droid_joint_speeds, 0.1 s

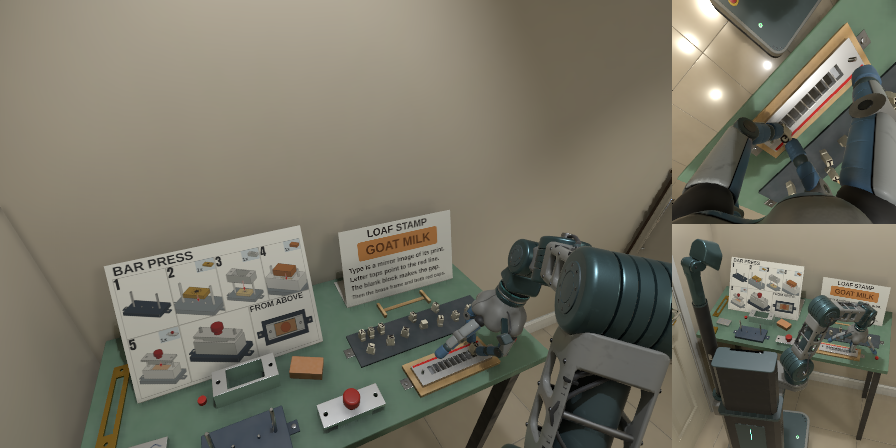R joints 104 -52 18 108 -17 54 -32, 290 -405 835, 12 13 -98, 99 -13 10, 11, tips 0 -14 158, 112 0 147, 0 16 158, -116 0 145. Torso joints 481. Base. Camera 18 120 1475, 74 -41 -53, -48 -88 0

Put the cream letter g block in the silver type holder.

[-0.03, -0.02, 0.03, -0.01, 0.09, 0.02, -0.07, 1.00, 0.000, 0.000, 0.000, 0.000, 0.000, 0.000, 0.000, 0.000, 0.000, 0.000, 0.000, 0.000, 0.000, 0.000, 0.000, 0.00]
